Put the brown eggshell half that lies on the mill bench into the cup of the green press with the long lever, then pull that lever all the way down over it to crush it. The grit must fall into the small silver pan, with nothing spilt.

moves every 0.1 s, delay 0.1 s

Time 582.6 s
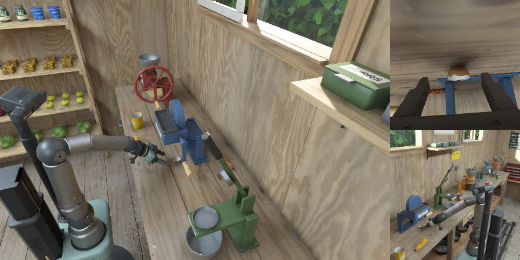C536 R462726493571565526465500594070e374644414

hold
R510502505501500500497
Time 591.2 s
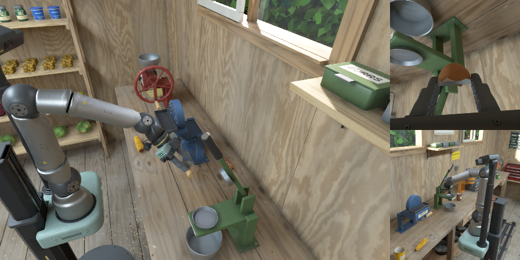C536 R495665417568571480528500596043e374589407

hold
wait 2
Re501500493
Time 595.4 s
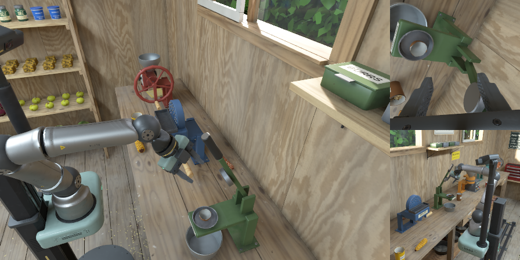C536 R501642390558581510555453569060e379604364

R493448515520525514500e519488527
R504453511515519512500
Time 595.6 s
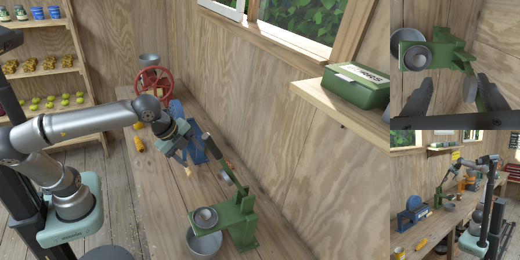C536 R499630394551585513572450548060e382601370

R516460503509512508500
R526470490504506503500
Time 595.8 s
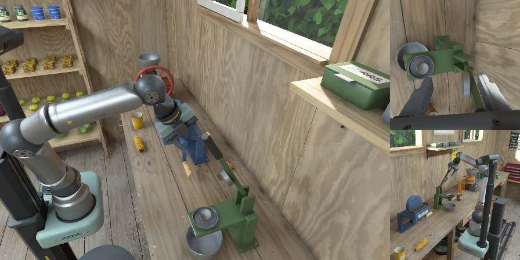C536 R501619396545588516581452534060e388599375

R529480480
R524491473
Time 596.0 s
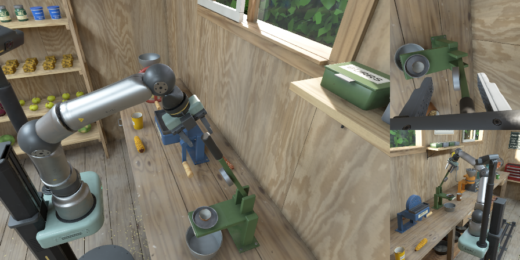C536 R507613393544588516583453530060e397601377

R516499472
R510500476
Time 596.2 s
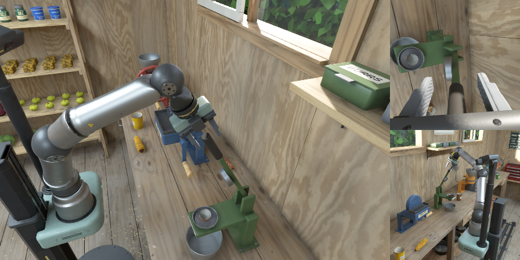C536 R511612387544588517583453530060e405604376

R507500482
R504500491
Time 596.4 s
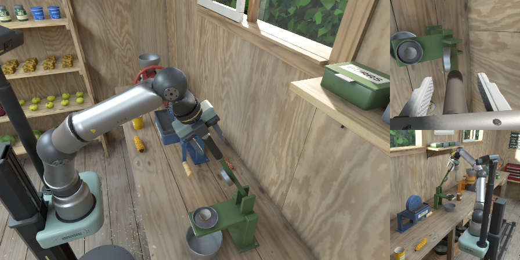C536 R513612383544588516583453530060e409606375

R501500495500501500460
R500500499500500500460
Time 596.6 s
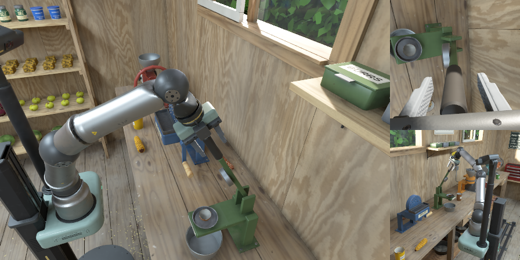C536 R514612381545588516583453530058e410607374

R500500500500500500460
R501500501500500500490
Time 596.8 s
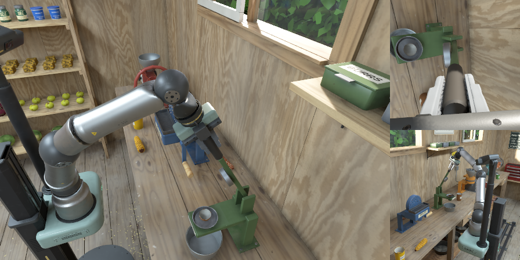C536 R513612381544588516583453530026e410607374

R501500501500500500490
R501500501500500500490
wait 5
Re497495508
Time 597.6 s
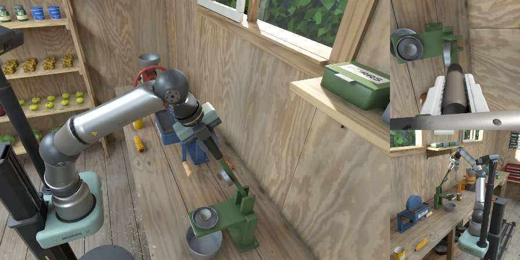C536 R513612381544588516583453529026e410607374

Re496491513
Re496492514
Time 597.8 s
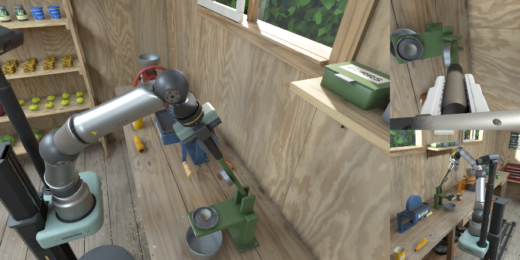C536 R513612381544588516583453530026e410606376

Re497493514
Re497493513
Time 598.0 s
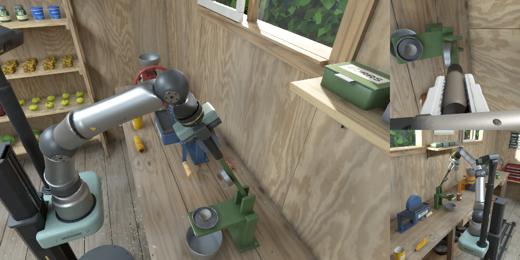C536 R513612381544588517583453530026e409605379

Re498493513
Re499494514
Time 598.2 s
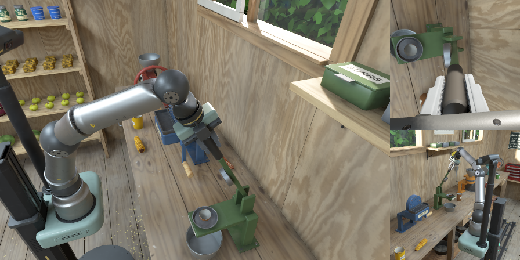C536 R513612381544588517583453530026e409603381

R497502499500500497500
R487508495501500493500e462482510
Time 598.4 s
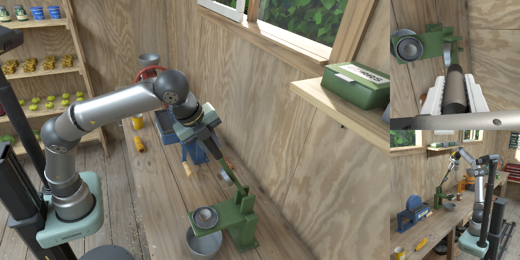C536 R513612381544588517583453530026e409602384

R477515492503500488500e442476518
R473520491505500486500e441477527
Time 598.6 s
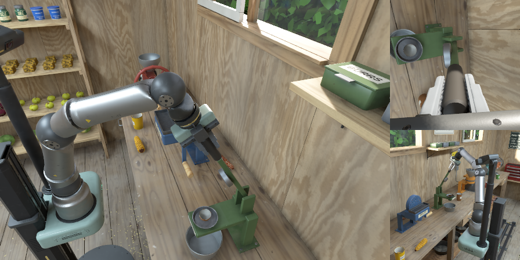C536 R511613380547586518581450530026e402599386

R473522491505500486500
R472526491506501485500
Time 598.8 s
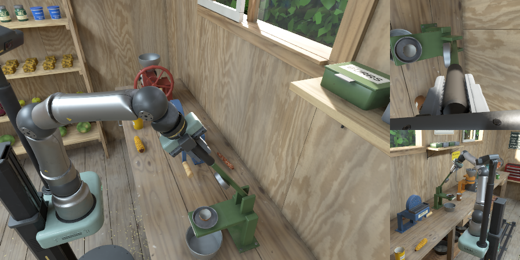C536 R505618378555581521576441528026e389594391

R470531491506501484500
R471536490506501482500
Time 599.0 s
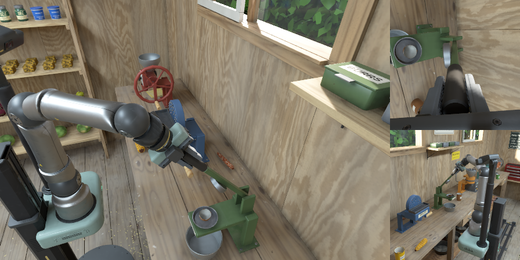C536 R499623375563574524569433525026e381590401

R472539491507500481500
R475542491507500481500
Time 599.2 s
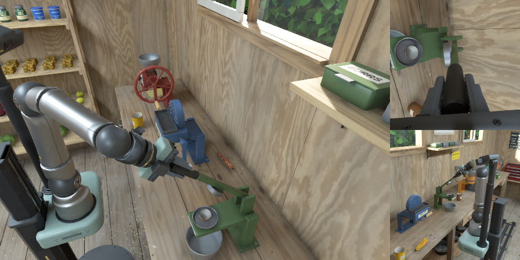C536 R493630373572564526560423522026e380589414

R477544492507501481500
R480546493508501481500
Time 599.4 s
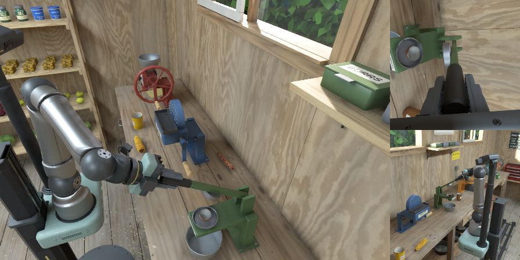C536 R487638371580553529549415519026e380589419

R483548494508500481500
R487547496507500482500e485504437
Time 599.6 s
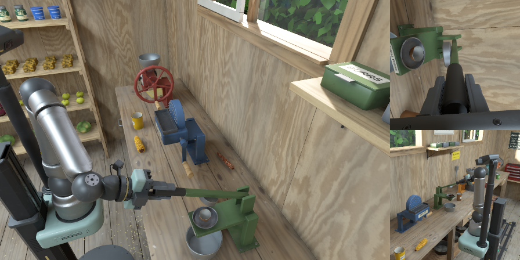C536 R483647369586540531538408514026e379589416

R490545497507499483500e479511422
R494540498507499485500e478520416
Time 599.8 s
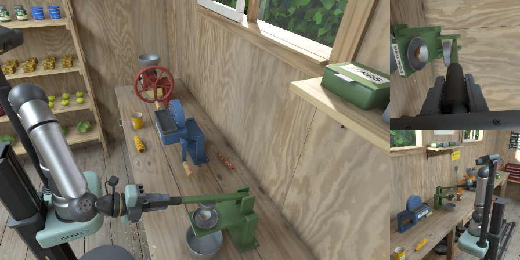C536 R479657368591527532525404510026e377589404

R496536499507499487500
R498531500506499488500
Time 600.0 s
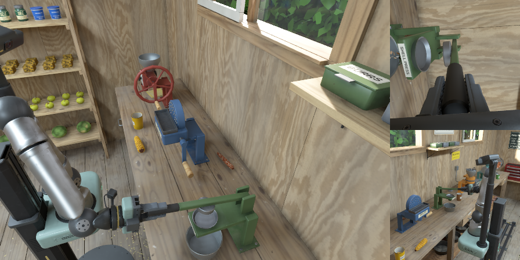C536 R478665367593516532515401507026e372593389

R500527501505499490500
R501521501504498492500
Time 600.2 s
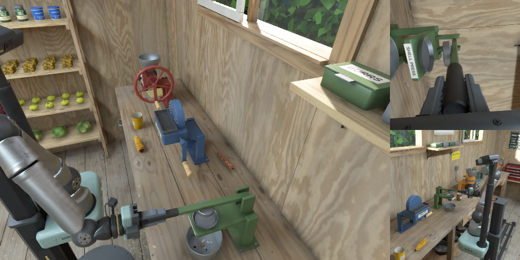C536 R477672367594508533507400504026e370598374

R501517501504498494500
R501512501503499496500e496521469
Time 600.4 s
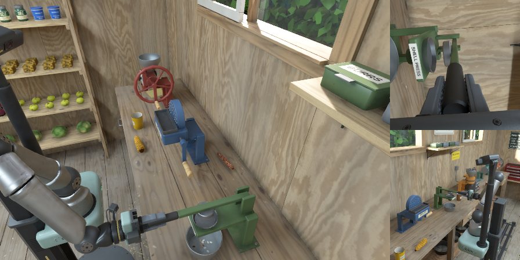C536 R477676367594502533502400502026e369603365

Re496514480
R501505501502499498500
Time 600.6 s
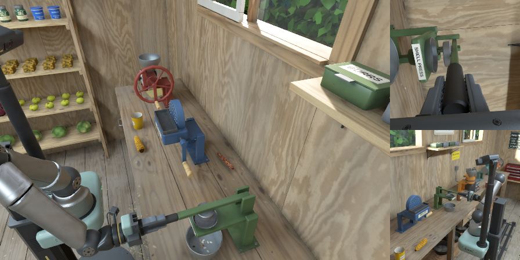C536 R477677367594500533499400501026e368606360

hold
hold
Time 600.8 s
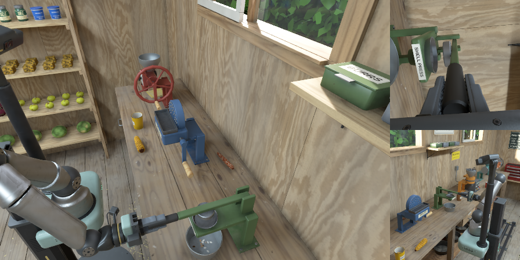C536 R477677367594500533499400500026e367606360

R502492501500499502500
R502479501498499507500e502474543
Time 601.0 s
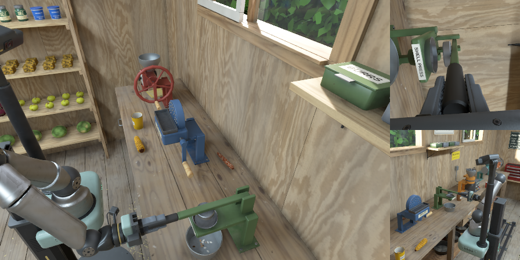C536 R477677367594500533500400501026e367606360

R504467502497499511500e509466568
R506462502496500513500e516469581
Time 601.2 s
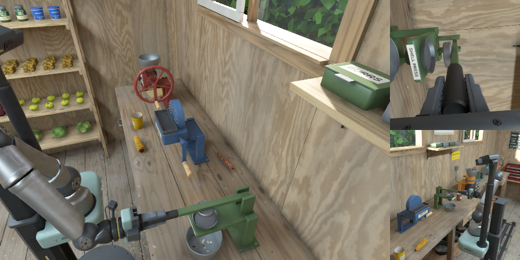C536 R477670367594510534509400503026e368600371

R509460503495500513500e523478582
R511461504495501513500
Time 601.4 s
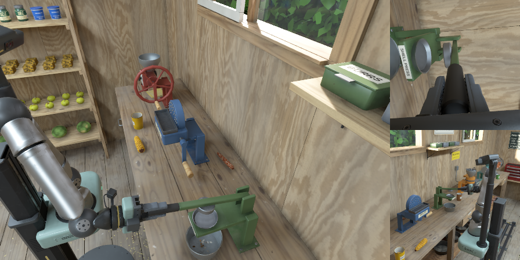C536 R478661368591522534521403507026e372592391

R514461505495501514500
R516462506495501514500
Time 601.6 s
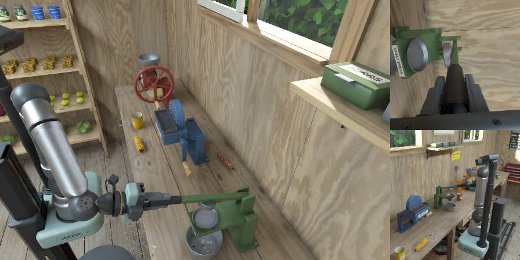C536 R481652369588535532533406512026e378589409

R518464507494501513500
R520466507494500513500
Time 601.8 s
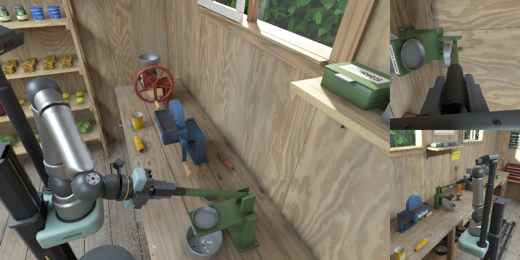C536 R485642370583547530545412516026e383590420

R521470508495500513500
R521474508496500512500e494498478
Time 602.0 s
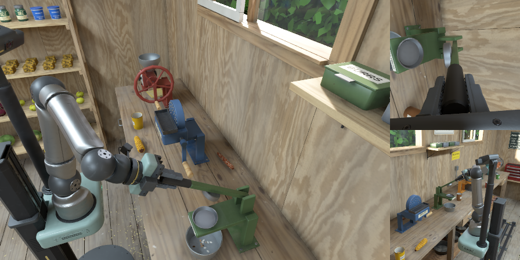C536 R490634372576558528555419520026e385590423

R518479508496500510500e478498449
R515483507497500507500e475502437
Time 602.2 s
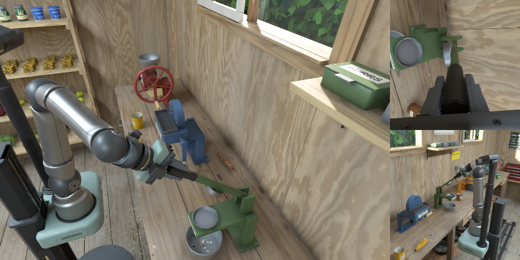C536 R494628374570567526563426522026e384590418

R514486506498500506500e491506446
R514486506498500506500e507507461
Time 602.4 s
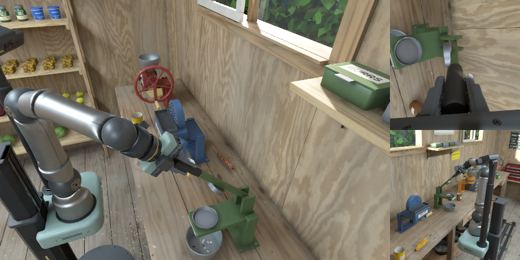C536 R497625375566571524567430524026e377590403

R515486507497500507500e516508467
R518484508497500508500e526512467
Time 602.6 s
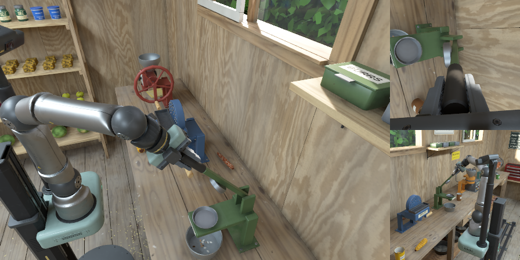C536 R501621376561576522572435526026e379592394

R520484508497500508500e536515471
R519485507497500508500
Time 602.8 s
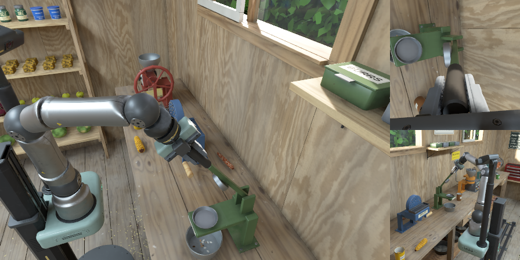C536 R505617378555581520576442527026e386595386

R517488507497500507500
R513491505498500505500
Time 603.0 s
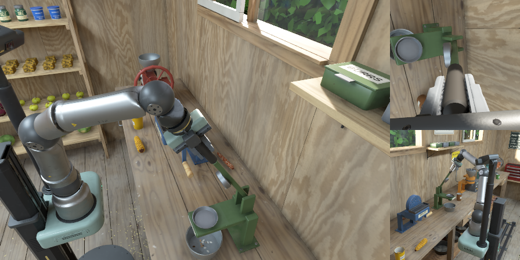C536 R510614379549585518580448529026e396598382

R509494504498500503540
R504497502499500501540
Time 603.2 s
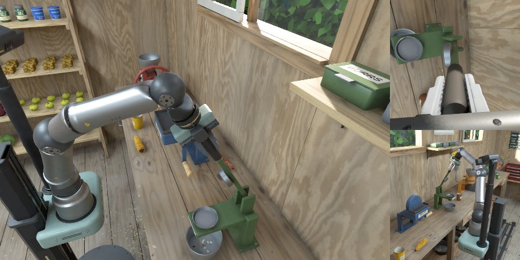C536 R513613380545588516583452530026e405602381

R501499501500500499539
hold
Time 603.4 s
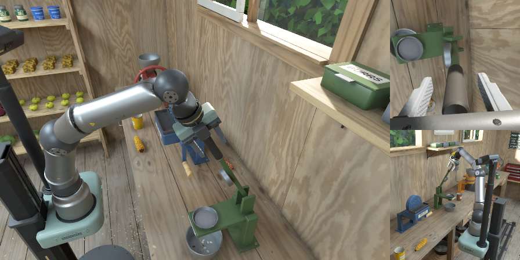C536 R513612381544588516583453530066e408603381

hold
hold
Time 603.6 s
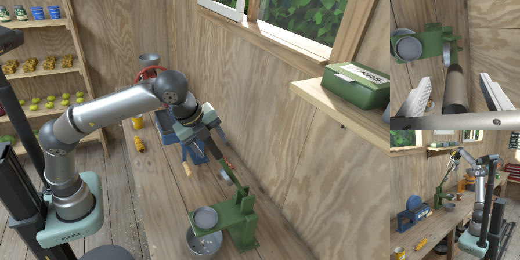C536 R514612381545588516583452530066e408603381

hold
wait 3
R495499511
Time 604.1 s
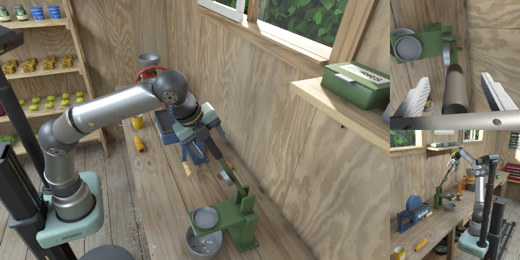C536 R514612381545588516583452530070e408603381

R489499524500500500540
R482498532
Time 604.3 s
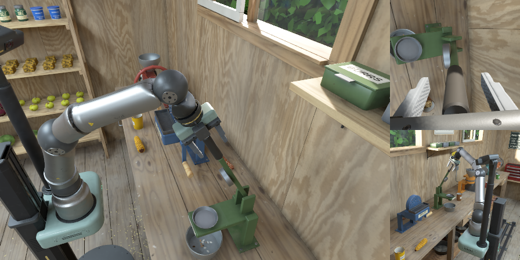C536 R513612382545588516583452530070e406602382

R476498532
R466498523
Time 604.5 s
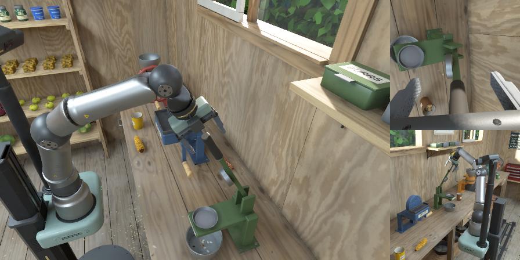C536 R509612390545588516583452530109e401598385

R460500513e456480542
R462502505e463483555
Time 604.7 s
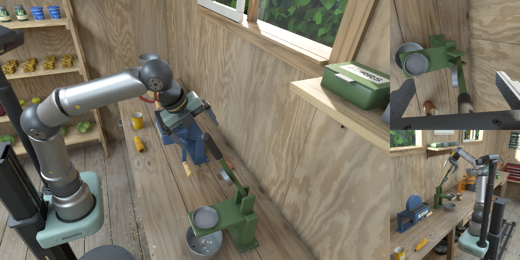C536 R502611395545588516582452530110e392594391

R467502502
R473502499
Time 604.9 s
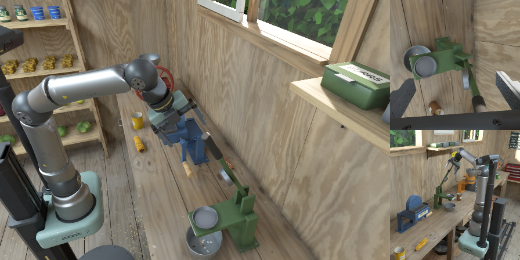C536 R493612397545588516582452530110e383590404

R479502500
R488500500
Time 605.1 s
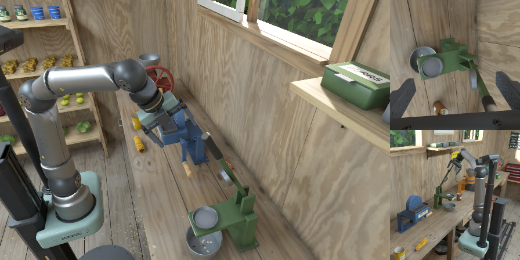C536 R487612396545588516582452530110e381589419

hold
hold
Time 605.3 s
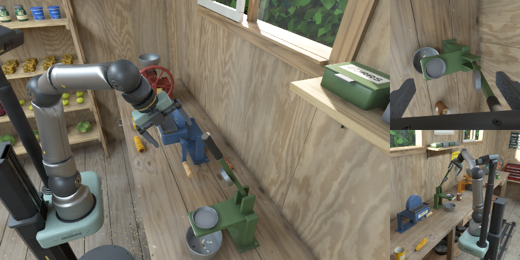C536 R484612396545588516582452530110e380590425

hold
R500500501
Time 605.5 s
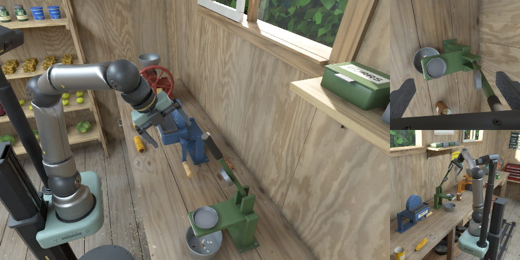C536 R484612396545588516583452530110e380590425

hold
hold
